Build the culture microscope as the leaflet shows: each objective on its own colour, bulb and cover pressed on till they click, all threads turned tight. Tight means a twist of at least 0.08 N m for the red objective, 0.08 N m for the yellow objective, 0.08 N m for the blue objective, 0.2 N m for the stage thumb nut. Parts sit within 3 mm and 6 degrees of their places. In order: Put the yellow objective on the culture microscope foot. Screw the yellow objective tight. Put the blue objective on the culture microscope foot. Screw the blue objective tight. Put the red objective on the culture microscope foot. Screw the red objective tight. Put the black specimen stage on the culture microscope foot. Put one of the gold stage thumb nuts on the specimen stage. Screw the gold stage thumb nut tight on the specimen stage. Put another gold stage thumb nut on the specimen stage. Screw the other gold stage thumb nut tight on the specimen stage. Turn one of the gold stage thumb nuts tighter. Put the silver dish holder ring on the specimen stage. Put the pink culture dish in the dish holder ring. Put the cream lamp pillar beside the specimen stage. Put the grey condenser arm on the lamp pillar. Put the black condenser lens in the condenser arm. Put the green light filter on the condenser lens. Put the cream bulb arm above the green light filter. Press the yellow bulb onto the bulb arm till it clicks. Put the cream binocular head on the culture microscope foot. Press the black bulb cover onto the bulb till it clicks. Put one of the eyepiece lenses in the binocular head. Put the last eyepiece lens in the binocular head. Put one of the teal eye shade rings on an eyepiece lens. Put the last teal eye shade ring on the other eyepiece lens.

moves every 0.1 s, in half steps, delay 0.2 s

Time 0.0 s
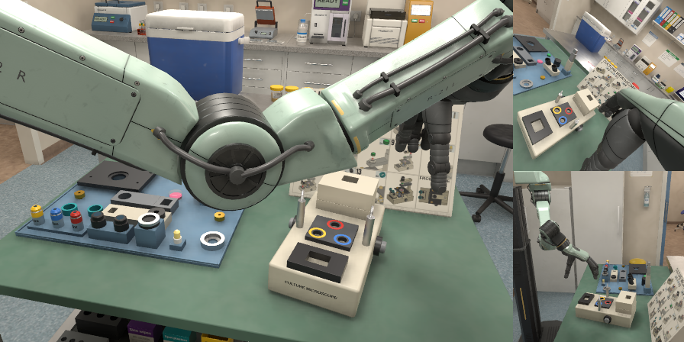C528 R565572390500600500497500600115t519487648i527625649m505626650r484626645e494549342

hold
Rm500498500
Ri497500500m500477498r500488501
Ri495500500m501448482r500451492
Ri493500499m502437455r502431465
Rm502456451r503443438
Rm502482466r504475447
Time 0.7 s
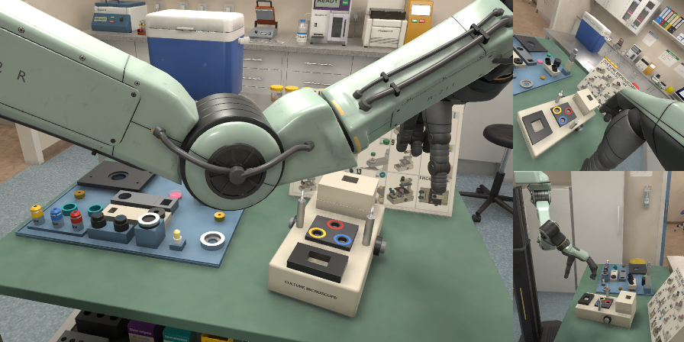C528 R565572390500600500497500600105t519487648i524625649m505597645r484605646e494549342

Rm501496487r501495472
Rm500498492
Ri500501500m500500494
R489502506t500503501i500497500m500500496
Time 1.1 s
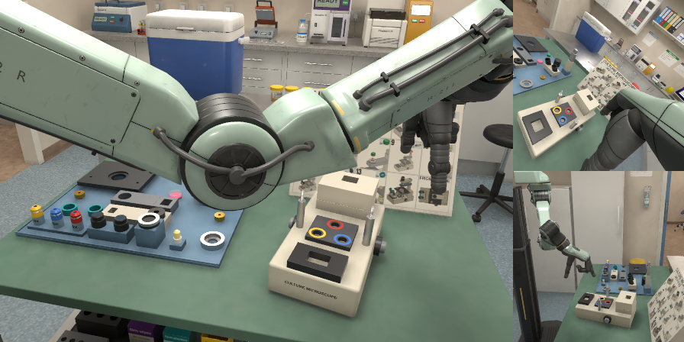C528 R565572390500600500497500600081t520487647i520621650m508553595r487549582e494549342

R474508516t500507501i500493500
R453516531500498500500t500510501i500491500
R433520544t500511500i500491500
R419524552500498500500t500510500i500491500
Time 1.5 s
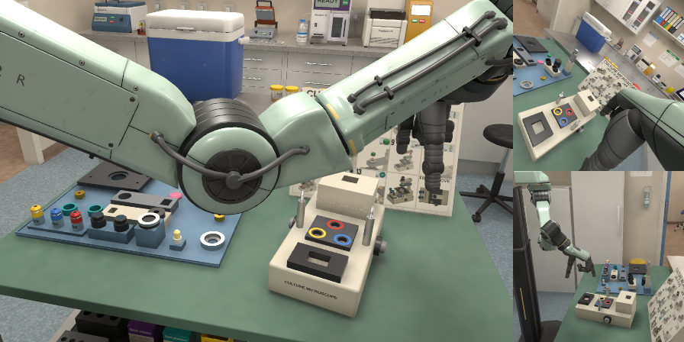C528 R563573391500600500497500600075t520490648i520616650m508553590r487548580e493551343

R413526553t500510500i500490500
R412528551500498500500t500510500i500489500
R411528549501496502500t500511500i500489500
R408528549t500511500i500489500
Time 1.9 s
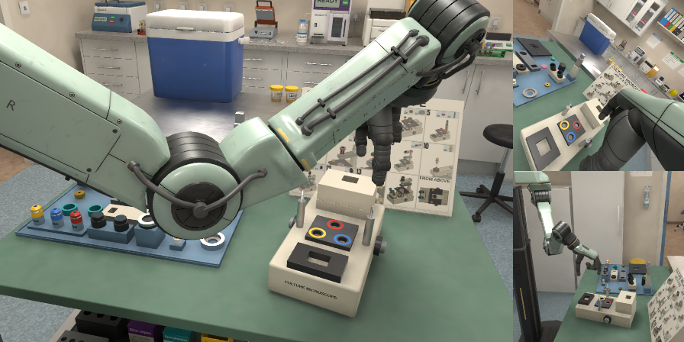C528 R546578402501600500496500600055t520504649i520604650m508553590r487548580e482564348

R407528547t500510500i500490500
R406528545498498501500t500510500i500495500
R407528542t500499500
R406528541501496502500t501514498i502484497m500500498r500501498
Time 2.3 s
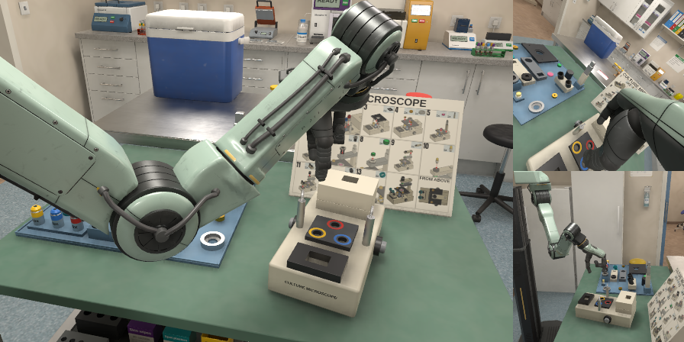C528 R526584413501600500494500600035t520518649i520590650m508553589r487548580e468575352

R405528539t500501500i500498500m500500501r500500499
R404526537t500503500m500500501
R401526536501498502500r500500501
R402526533
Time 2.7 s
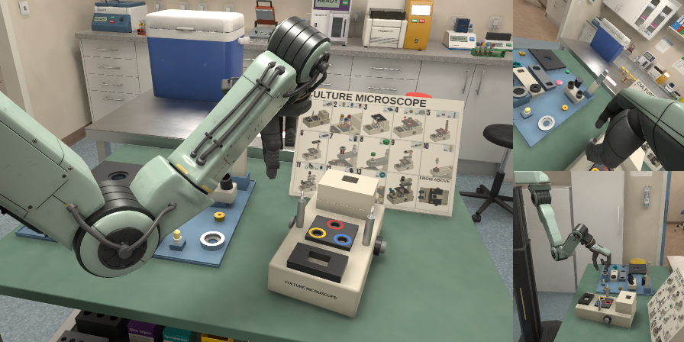C528 R503591423500600500492500600022t520526648i521582649m508552589r487548579e451585353

R400526530500498500500i499501500
R400526528500496500500
R401528527
R400528525501498502500
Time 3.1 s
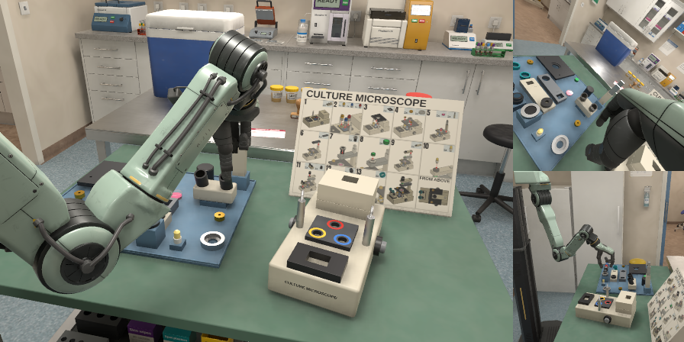C528 R484596429501600500491500600025t520526649i520586650m508552590r487549580e440590352

R399526524501498502500
R400524521
R399524519501498502500
R398526517501496502500
